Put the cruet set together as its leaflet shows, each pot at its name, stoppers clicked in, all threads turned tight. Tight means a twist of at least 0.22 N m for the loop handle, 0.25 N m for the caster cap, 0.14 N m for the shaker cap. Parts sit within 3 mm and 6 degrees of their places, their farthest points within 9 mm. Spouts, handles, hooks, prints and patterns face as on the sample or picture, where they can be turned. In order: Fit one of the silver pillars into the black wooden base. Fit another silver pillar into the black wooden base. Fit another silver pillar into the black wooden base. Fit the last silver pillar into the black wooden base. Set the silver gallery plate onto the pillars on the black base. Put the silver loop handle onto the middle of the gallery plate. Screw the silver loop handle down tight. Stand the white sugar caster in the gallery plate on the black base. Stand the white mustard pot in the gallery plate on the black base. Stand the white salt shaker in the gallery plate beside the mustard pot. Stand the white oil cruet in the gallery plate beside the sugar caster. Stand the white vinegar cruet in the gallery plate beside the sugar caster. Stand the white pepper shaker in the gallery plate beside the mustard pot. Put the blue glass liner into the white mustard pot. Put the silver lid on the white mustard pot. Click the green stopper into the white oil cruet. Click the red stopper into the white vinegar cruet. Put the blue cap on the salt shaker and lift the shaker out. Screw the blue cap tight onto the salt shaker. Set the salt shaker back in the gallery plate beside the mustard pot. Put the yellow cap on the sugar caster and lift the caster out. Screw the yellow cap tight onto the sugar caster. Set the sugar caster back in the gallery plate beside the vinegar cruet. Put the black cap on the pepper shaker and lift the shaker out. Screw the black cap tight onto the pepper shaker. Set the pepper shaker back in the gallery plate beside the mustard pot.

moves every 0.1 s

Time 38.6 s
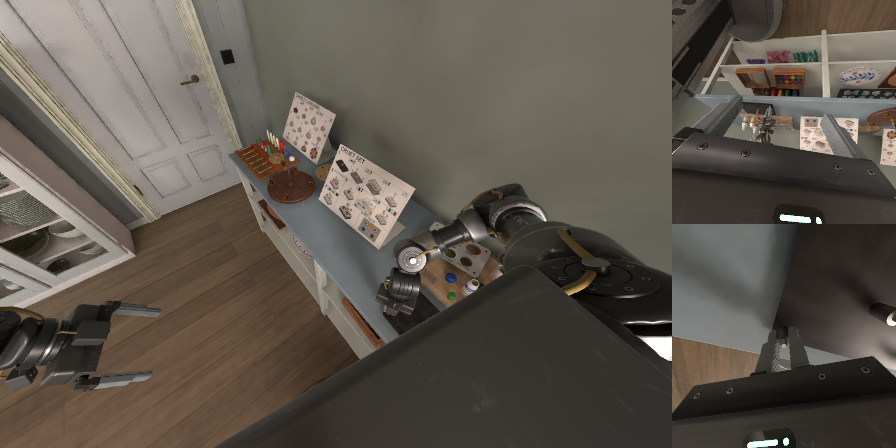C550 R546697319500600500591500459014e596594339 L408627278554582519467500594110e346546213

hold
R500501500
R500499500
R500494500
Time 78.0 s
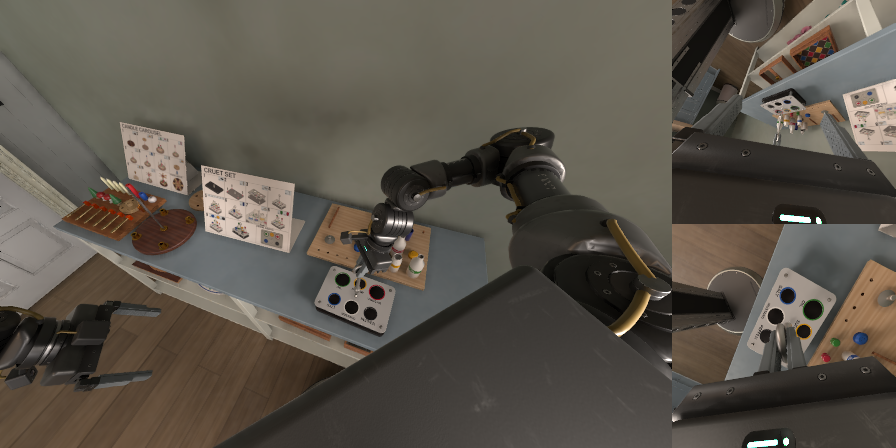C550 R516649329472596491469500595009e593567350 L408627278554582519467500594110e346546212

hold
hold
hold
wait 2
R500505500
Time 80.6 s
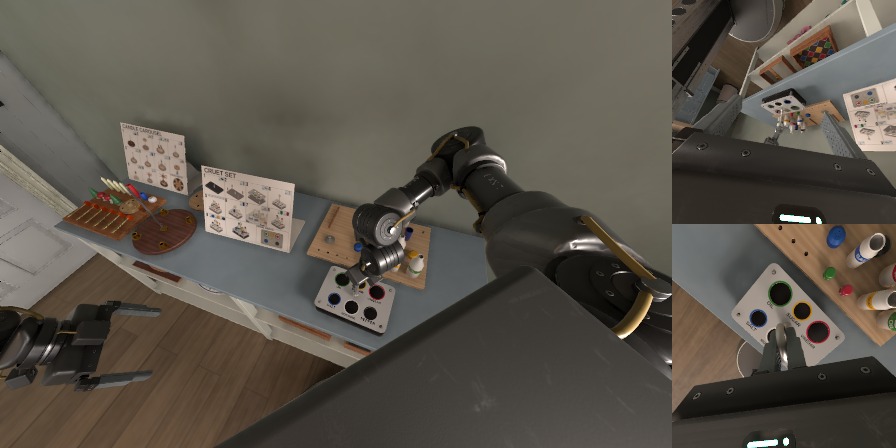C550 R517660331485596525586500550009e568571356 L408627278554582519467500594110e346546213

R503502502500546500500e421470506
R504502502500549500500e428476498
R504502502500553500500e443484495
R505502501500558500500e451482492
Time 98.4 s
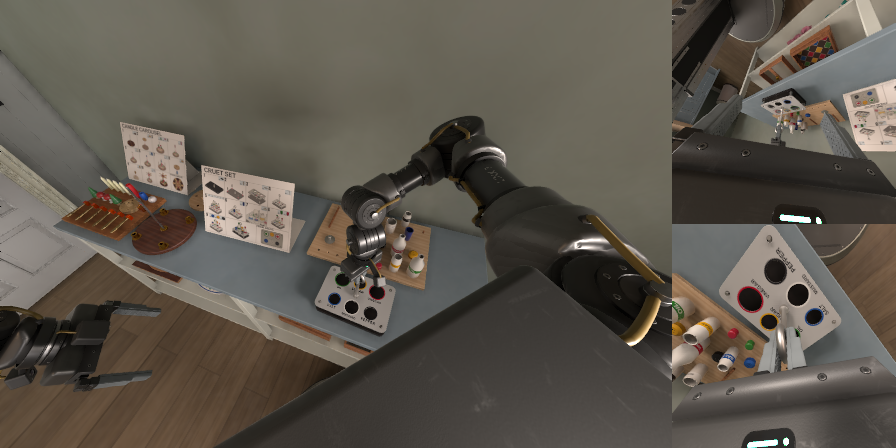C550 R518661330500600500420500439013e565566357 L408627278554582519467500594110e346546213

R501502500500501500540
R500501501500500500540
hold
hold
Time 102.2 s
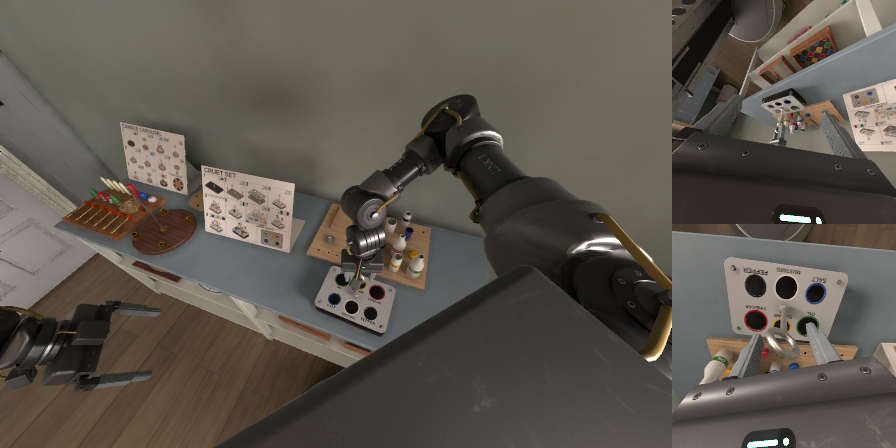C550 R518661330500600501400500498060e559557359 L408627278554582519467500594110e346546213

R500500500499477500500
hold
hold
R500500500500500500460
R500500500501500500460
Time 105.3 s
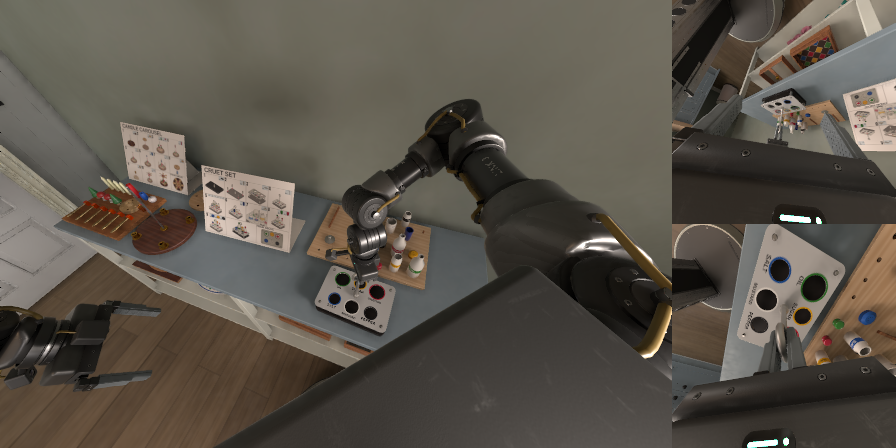C550 R518661330500600500474500597010e561559359 L408627278554582519467500594110e346546213

R501502501500512500500
R500502501500526500500
R500502501500542500500e500501500
R500502501500550500500
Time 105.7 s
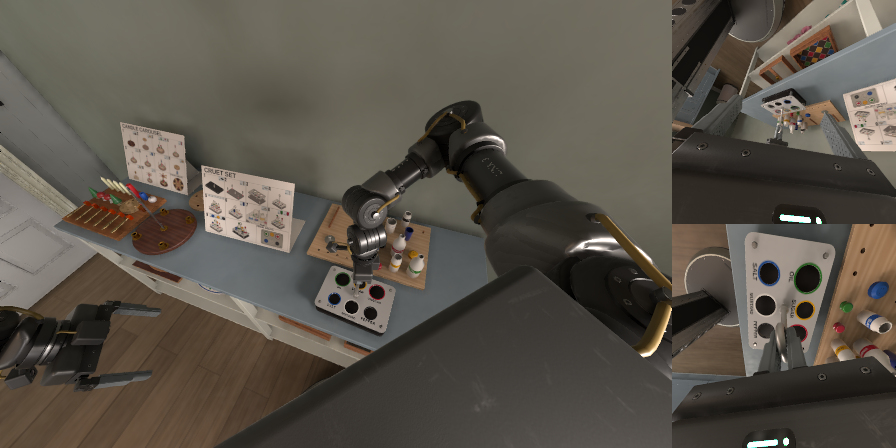C550 R518661330500600500513500599010e562560358 L408627278554582519467500594110e346546213

R501502501501548500500
R501502501501538500500
R501502502500522500500
R501502502500509500500
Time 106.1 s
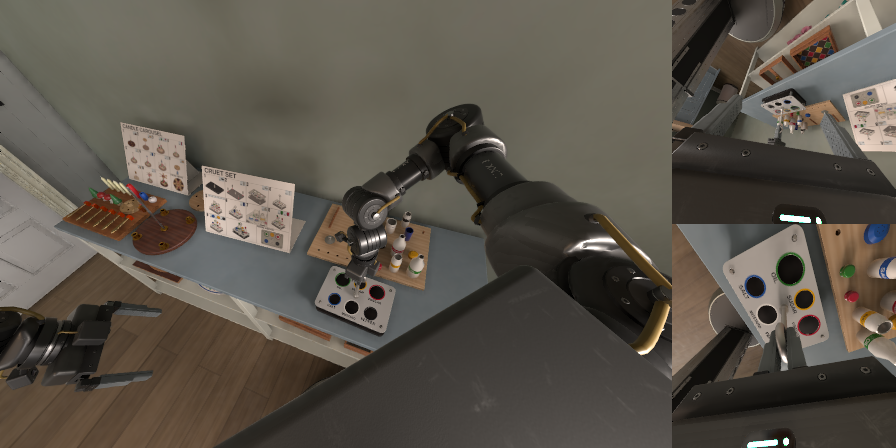C550 R518661330500600500553500585010e563561358 L408627278554582519467500594110e346546213

hold
hold
hold
R501502501501513500500
R500502501501527500500
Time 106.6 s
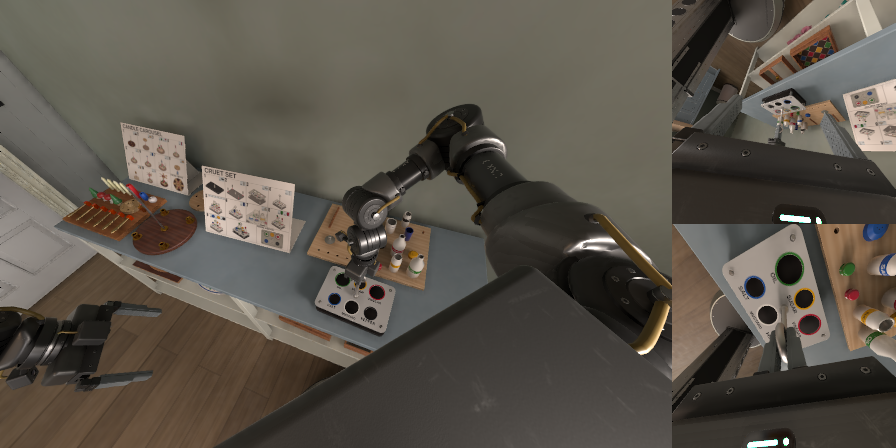C550 R518661330500600500558500581010e563561358 L408627278554582519467500594110e346546213

R500502501500542500500e498503499
R500502501500550500500
R500502501500547500500
R500502502500538500500
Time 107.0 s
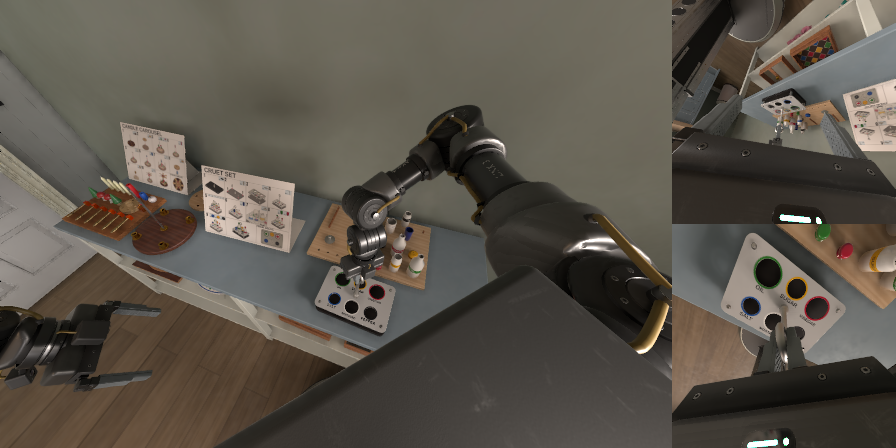C550 R518661330500600500594500535010e563561358 L408627278554582519467500594110e346546213

R501502502500522500500
hold
hold
hold
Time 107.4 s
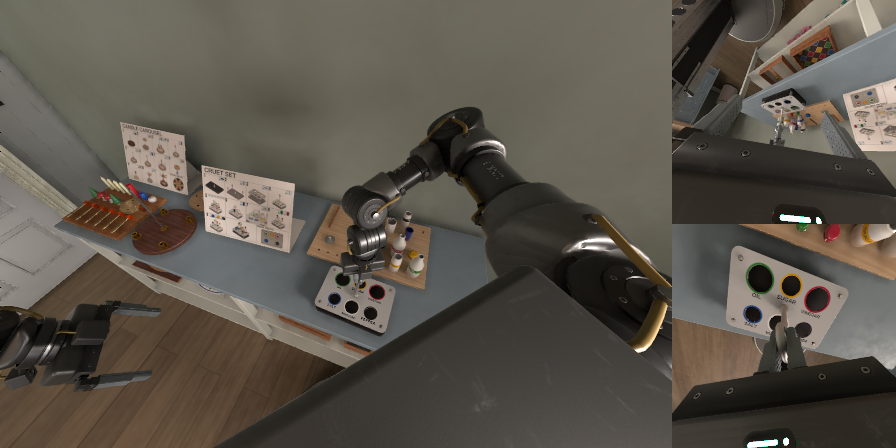C550 R518661330500600500599500516010e563562358 L408627278554582519467500594110e346546213

R501502501501508500500
R500502501501516500500e498499501
R500502501500524500500
R500502501500529500500
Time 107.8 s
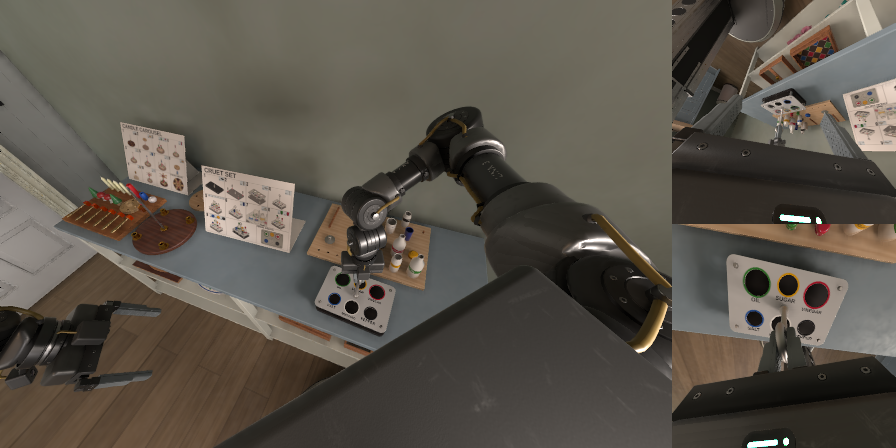C550 R518661330500600500600500498010e563562358 L408627278554582519467500594110e346546213

R500502501500528500500
R501502501500522500500
R501502501500513500500
R501502501500506500500
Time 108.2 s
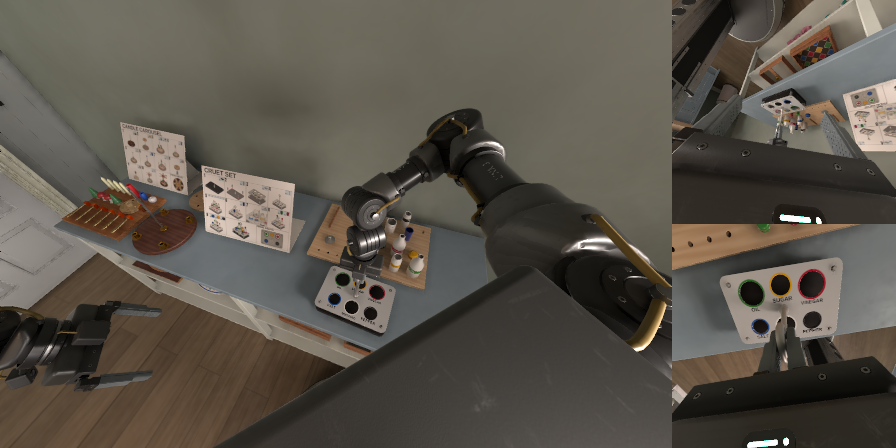C550 R518661330500600500595500469010e563563358 L408627278554582519467500594110e346546213

hold
hold
R501502501500512500500
R500502501500526500500
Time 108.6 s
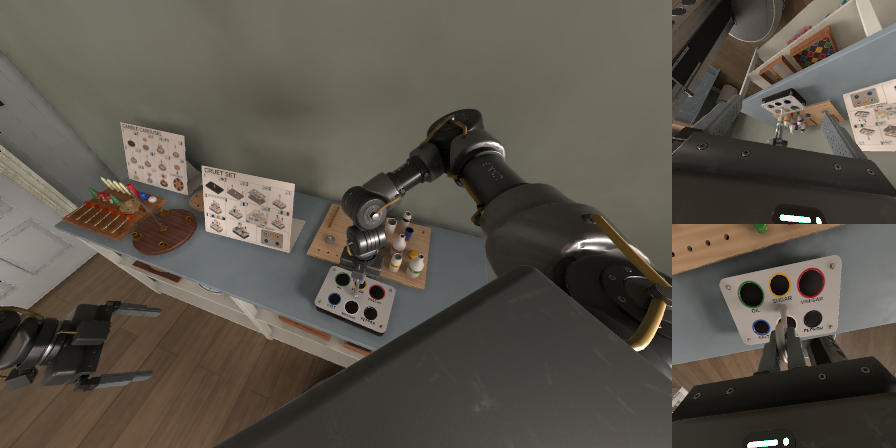C550 R518661330500600500593500463010e563563358 L408627278554582519467500594110e346546213

R500502501500542500500e499501500
R500502502500550500500
R500502502500547500500
R501502502500538500500
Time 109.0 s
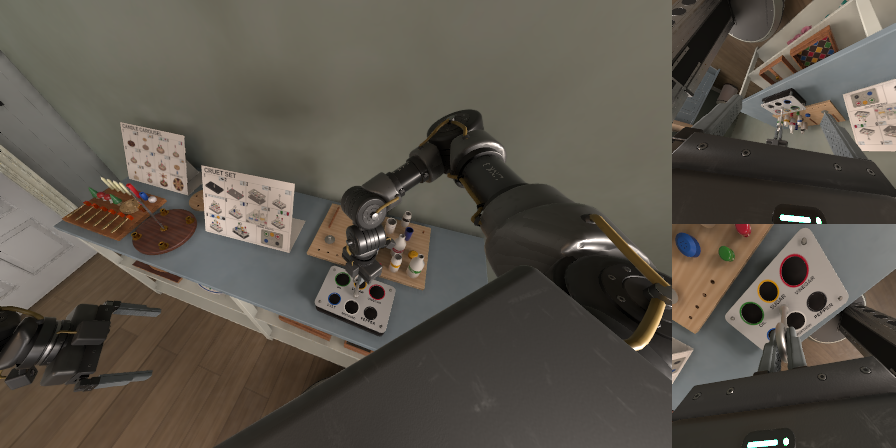C550 R518661330500600500556500417010e564563358 L408627278554582519467500594110e346546213

R501502502500522500500
hold
hold
R501502502500501500500
hold
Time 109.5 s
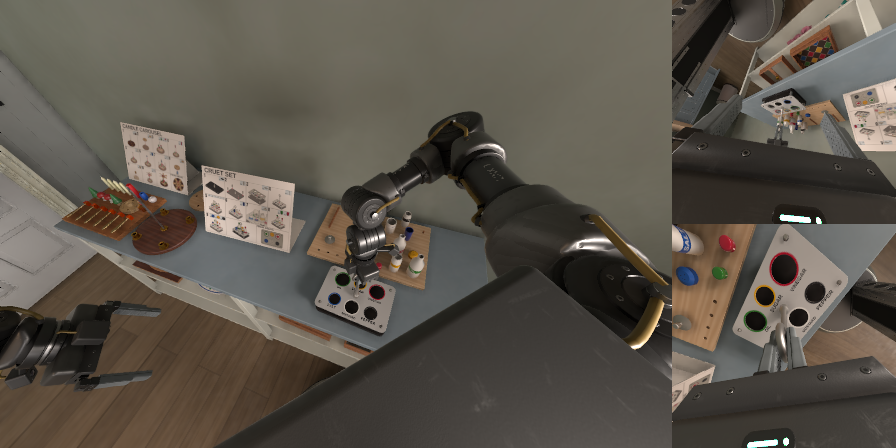C550 R518661330500600500540500408010e564564358 L408627278554582519467500594110e346546213

R501502501500504500500
R501502501500511500500
R501502501500520500500
R501502502500528500500
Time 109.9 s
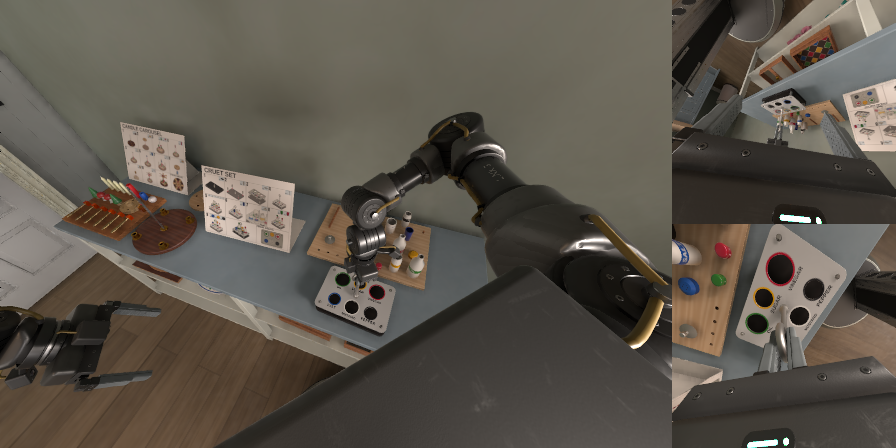C550 R518661330500600500527500404010e564564358 L408627278554582519467500594110e346546213

R501502502500529500500e499501499
R501502502500525500500
R501502502500518500500
hold
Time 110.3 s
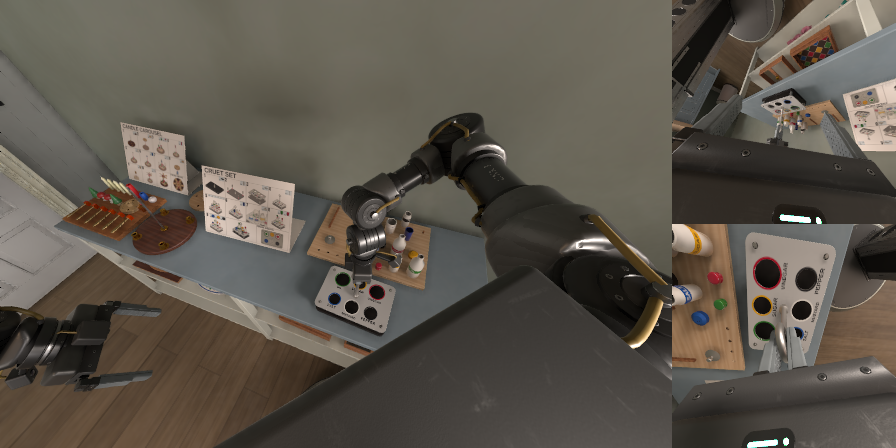C550 R518661330500600500494500400010e565565358 L408627278554582519467500594110e346546213

hold
hold
R501502502501512500500
R501502502501526500500
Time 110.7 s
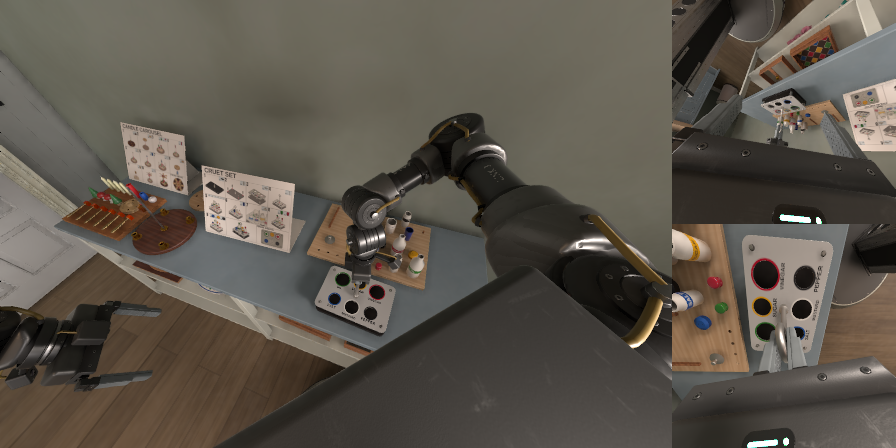C550 R518661330500600500487500401010e565565358 L408627278554582519467500594110e346546213

R501502502500542500500
R501502502500551500500e501501500
R501502502500548500500
R501502502500538500500
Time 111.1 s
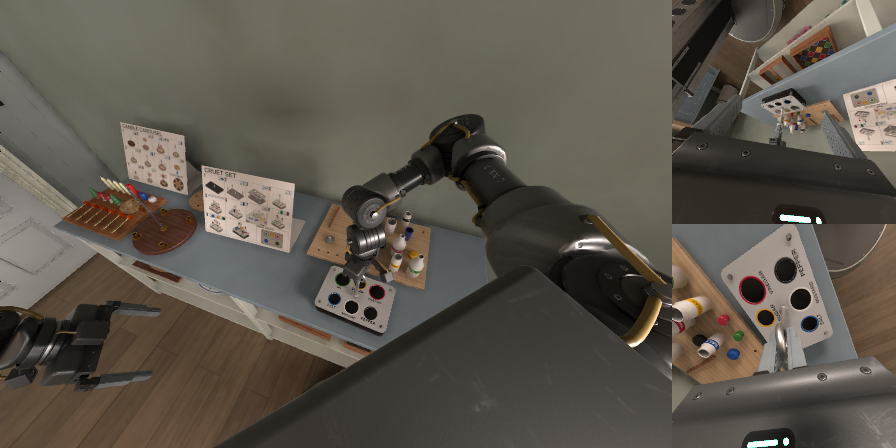C550 R518661330500600500439500420010e565565358 L408627278554582519467500594110e346546213

R501502502500523500506
R501502502500512500506
hold
hold
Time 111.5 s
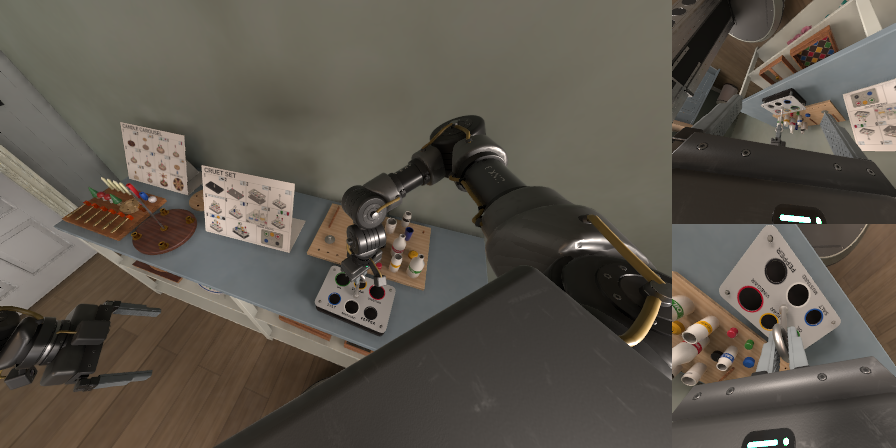C550 R518661330500600500421500438012e565565358 L408627278554582519467500594110e346546213

hold
hold
R501502502500502500540
R501502502500502500540
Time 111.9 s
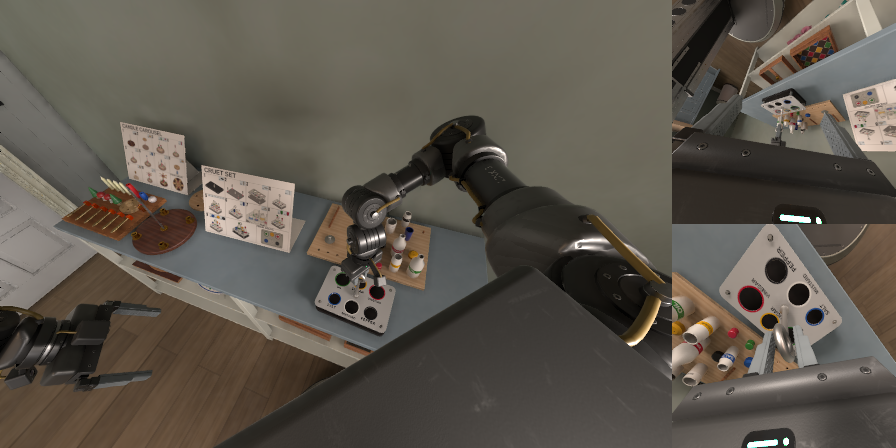C550 R518662330500600500421500439034e565566357 L408627278554582519467500594110e346546213

R500500500500501500534
hold
hold
R500500500
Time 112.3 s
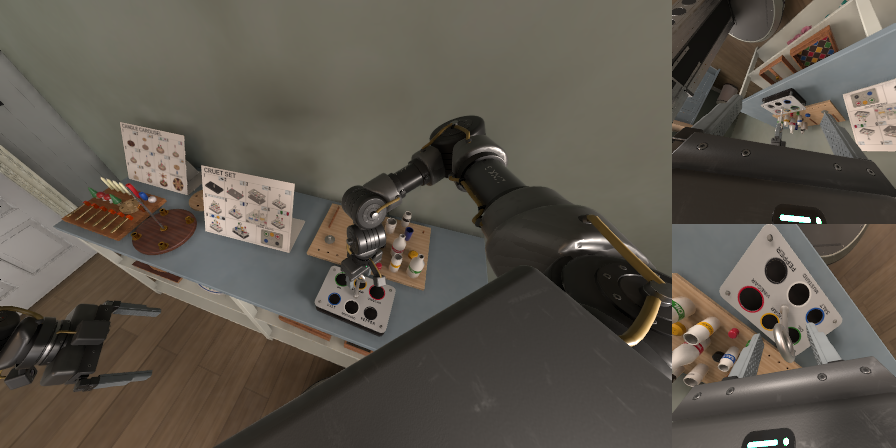C550 R518662330500600500420500440060e565566357 L408627278554582519467500594110e346546213

R500500500500494500500
R500500500500483500500
R500500500500468500500
R500500500500455500500
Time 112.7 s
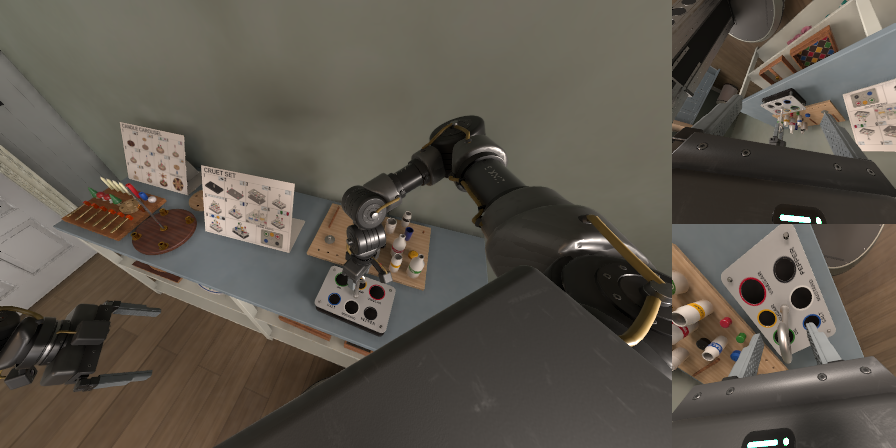C550 R518662330500600500441500419060e565566357 L408627278554582519467500594110e346546212

R500499500500447500500e497496500
R500499500500444500500
R501499500500443500500
R501500500500443500500e497496500
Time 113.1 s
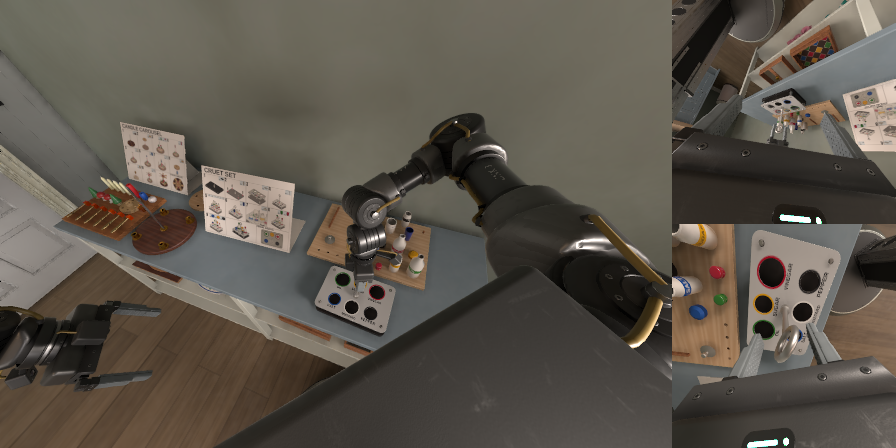C550 R518661330500600500504500400060e565565358 L408627278554582519467500594110e346546213

R500499500500443500500
R500499500500444500500
R500499500500444500500
R501499500501443500500e497494501
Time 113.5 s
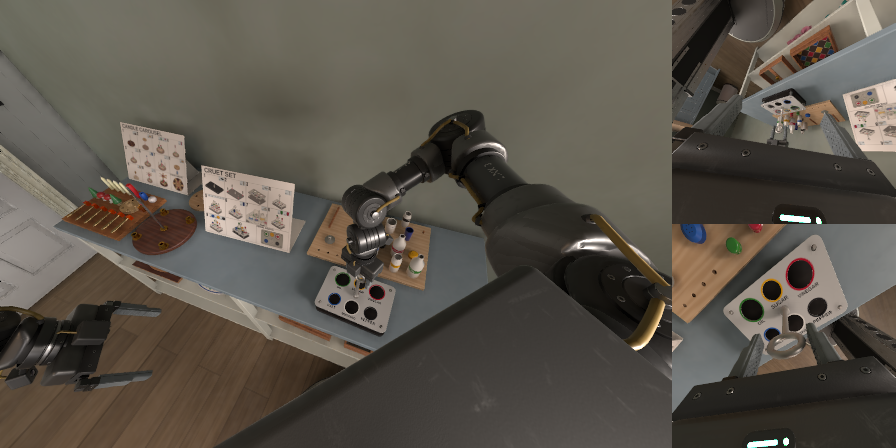C550 R518661330500600500579500438060e564563358 L408627278554582519467500594110e346546213

R500499500501443500500
R500500500500442500500
R500499500500443500500
R500499500500443500500
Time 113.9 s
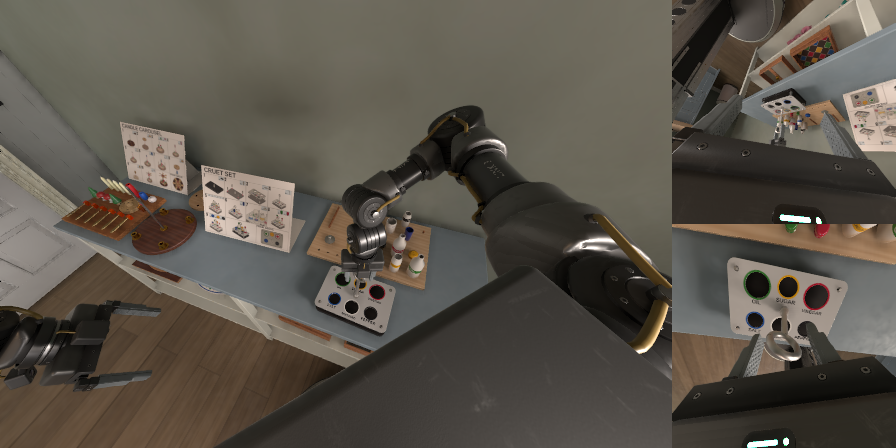C550 R518661330500600500599500511060e563561358 L408627278554582519467500594110e346546212

R500499500500448500500e496495500
R500500500500457500500
R500500500500472500500
R500500499500486500500
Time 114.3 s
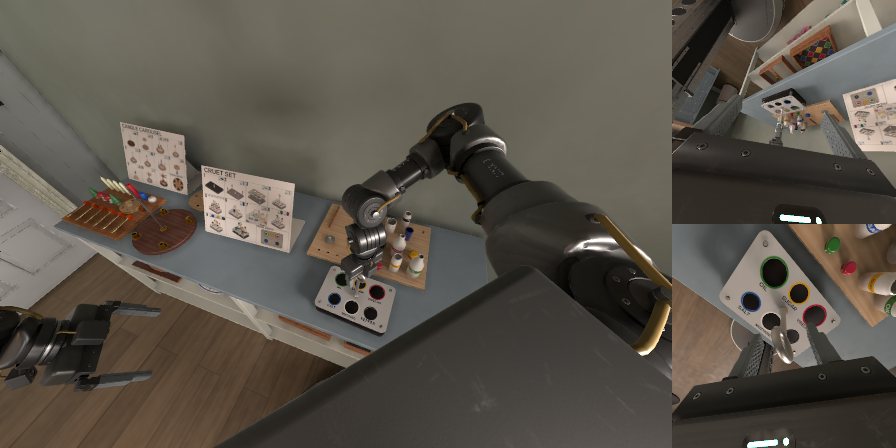C550 R518661330500600500581500559060e563560358 L408627278554582519467500594110e346546213

hold
hold
R500500500500501500460
R500500500500501500460
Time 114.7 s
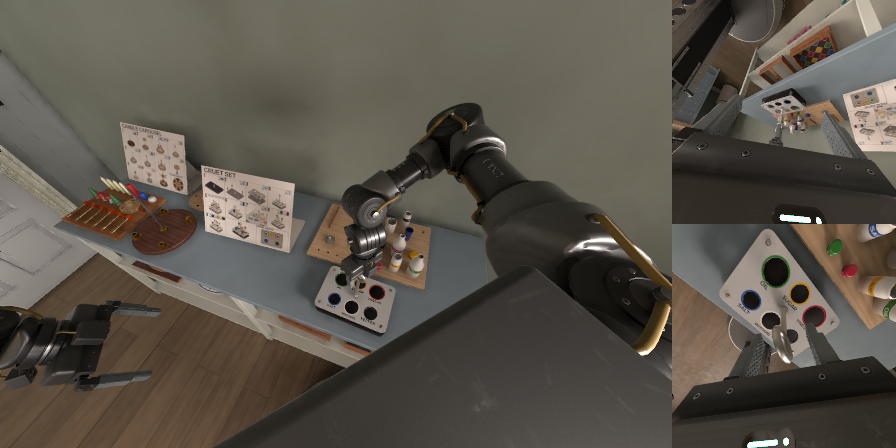C550 R518661330500600500580500560051e562560358 L408627278554582519467500594110e346546212

R500500500500500500460
R500500500500500500460
R501500500500500500471
hold
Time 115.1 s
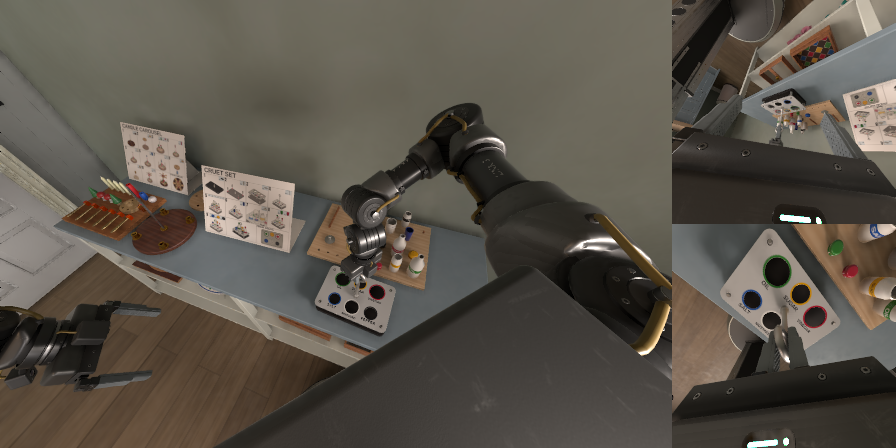C550 R518661330500600500579500561012e563560358 L408627278554582519467500594110e346546213

R502500501
hold
hold
hold
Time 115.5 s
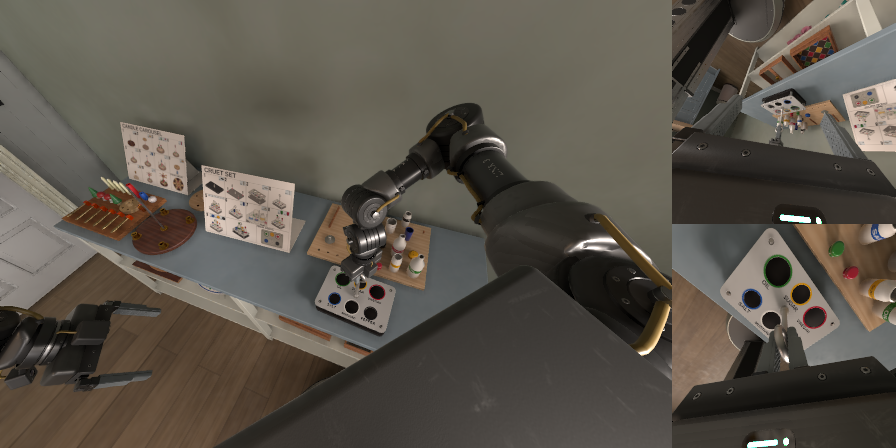C550 R518661330500600500578500562012e562560358 L408627278554582519467500594110e346546213

R501501501500511500506
R501502501500519500500
R501502501500523500500
R501502501500523500500
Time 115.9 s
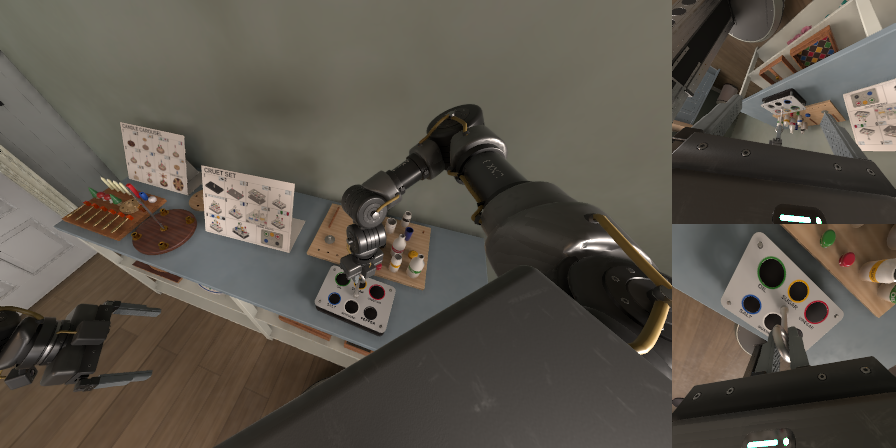C550 R518661330500600500589500546014e563561358 L408627278554582519467500594110e346546213

R501502501500516500506
R500502502500509500506
hold
R500502502500504499506
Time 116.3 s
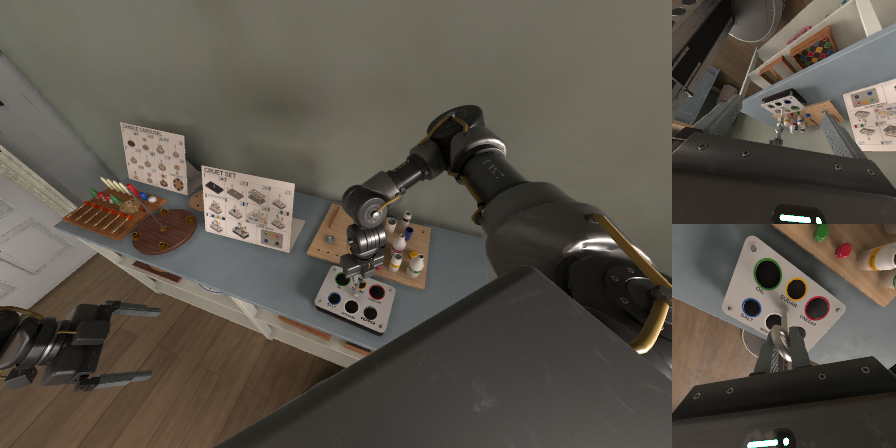C550 R518661330500600500592500538016e563561358 L408627278554582519467500594110e346546213

hold
R500502502500503500500
hold
hold
R500502502500510500500
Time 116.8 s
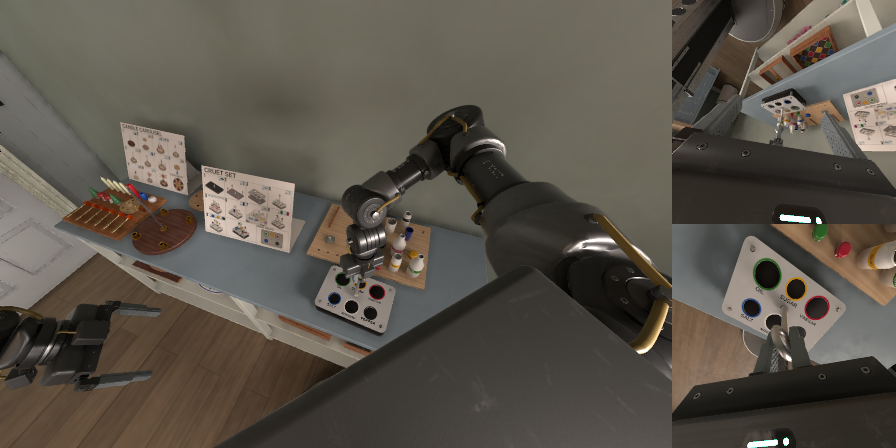C550 R518661330500600500593500538017e563561358 L408627278554582519467500594110e346546213

R501502501500518500500
R501502501500523500506
R501502501500523500500e500500500
R501502501500517500506
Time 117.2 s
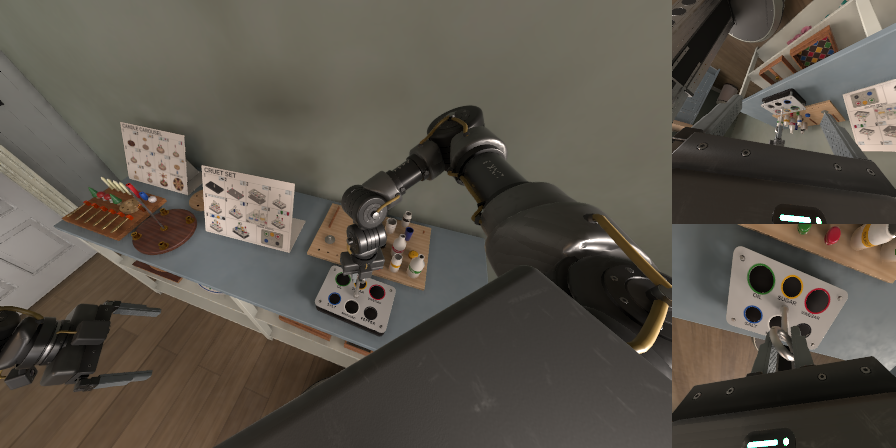C550 R518661330500600500599500515021e563561358 L408627278554582519467500594110e346546213

R501502501500511500506
hold
R501502500500504500506
hold
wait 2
